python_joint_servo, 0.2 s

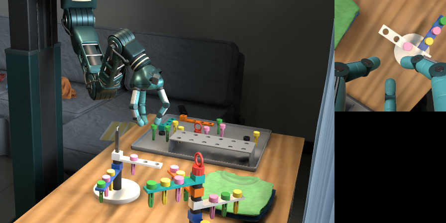R joints 47 53 89 30 -100 137, 513 -394 224, 15 -22 -96, -98 -14 -12, 37, tips 0 -27 152, 23 14 152, -23 13 152. Torso joints 535. Base. Camera 965 -1640 702, -28 90 -32, 95 31 5
arm.servo_j([0.819, 0.929, 1.553, 0.519, -1.749, 2.399])
arm.gripper.move(0.037)
arm.move_thumb(0.000, -0.027, 0.152)
arm.move_index(0.023, 0.014, 0.152)
arm.move_middle(-0.023, 0.013, 0.152)
torso.move(0.535)
base.move(0.000, 0.000, 0.000)

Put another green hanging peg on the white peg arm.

arm.servo_j([0.745, 0.859, 1.667, 0.525, -1.792, 2.445])
arm.gripper.move(0.038)
arm.move_index(0.023, 0.013, 0.153)
arm.move_middle(-0.024, 0.013, 0.152)
